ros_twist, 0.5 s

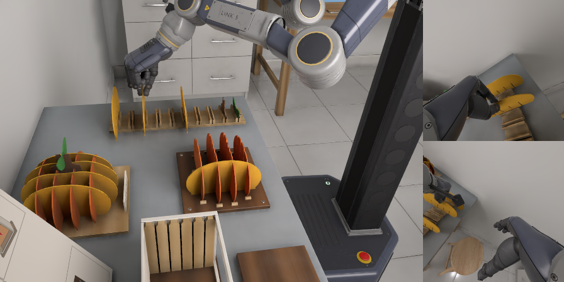R 501 -138 252, 0 0 -100, 100 0 0, 96, tips 15 -12 123, 21 106 124, 4 106 125, -13 107 122, -28 104 102. L 620 95 96, 7 0 -100, -98 -20 -7, 0, tips 15 -38 125, 17 -50 125, 6 -43 68, -10 -40 60, -21 -39 55. Base. Camera 530 898 539, -8 -80 -60, -100 8 3

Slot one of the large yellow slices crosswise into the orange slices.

right_twist: {linear: {x: 0.000, y: -0.001, z: 0.000}, angular: {x: 0.00, y: 0.00, z: 0.00}}
right_gripper: {position: 0.096}
right_thumb: {thumb_x: 0.000, thumb_y: 0.000, thumb_z: 0.000}
right_index: {index_x: 0.000, index_y: 0.000, index_z: 0.000}
right_middle: {middle_x: 0.000, middle_y: 0.000, middle_z: 0.000}
right_ring: {ring_x: 0.000, ring_y: 0.000, ring_z: 0.000}
right_little: {little_x: 0.000, little_y: 0.000, little_z: 0.000}
left_twist: {linear: {x: -0.038, y: 0.054, z: 0.171}, angular: {x: 0.01, y: 0.01, z: -0.35}}
left_gripper: {position: 0.000}
left_thumb: {thumb_x: 0.002, thumb_y: 0.000, thumb_z: 0.000}
left_index: {index_x: 0.000, index_y: 0.000, index_z: 0.000}
left_middle: {middle_x: 0.000, middle_y: -0.002, middle_z: -0.007}
left_ring: {ring_x: 0.000, ring_y: -0.003, ring_z: -0.004}
left_little: {little_x: -0.001, little_y: -0.003, little_z: -0.004}
cmd_vel: {linear: {x: 0.000, y: 0.000}, angular: {z: 0.000}}
